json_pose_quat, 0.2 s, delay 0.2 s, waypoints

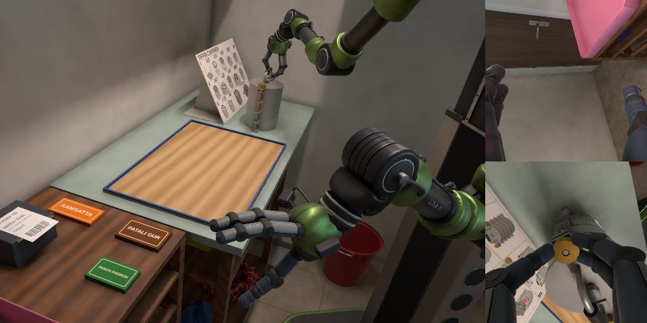R 182 -862 206, -1 2 -100, -61 79 2, 19, tips 0 -21 143, 12 14 145, -12 17 146. L 565 316 294, 92 19 -34, -33 -6 -94, 126, tips 0 75 145, 12 -74 147, -12 -74 147. Base. Camera 672 670 663, -22 -84 -49, -97 19 12
{"right": {"position": [0.182, -0.862, 0.206], "rotation": [0.001, 0.324, -0.946, -0.012], "gripper": 0.019, "thumb": [0.000, -0.021, 0.143], "index": [0.012, 0.014, 0.145], "middle": [-0.012, 0.017, 0.146]}, "left": {"position": [0.565, 0.316, 0.294], "rotation": [0.446, -0.632, 0.519, -0.364], "gripper": 0.126, "thumb": [0.000, 0.075, 0.145], "index": [0.012, -0.074, 0.147], "middle": [-0.012, -0.074, 0.147]}, "base": [0.000, 0.000, 0.000]}

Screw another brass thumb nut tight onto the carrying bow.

{"right": {"position": [0.184, -0.862, 0.208], "rotation": [0.003, 0.377, -0.926, -0.003], "gripper": 0.023, "thumb": [0.000, -0.022, 0.143], "index": [0.012, 0.015, 0.145], "middle": [-0.012, 0.018, 0.146]}, "left": {"rotation": [0.446, -0.632, 0.519, -0.365]}}
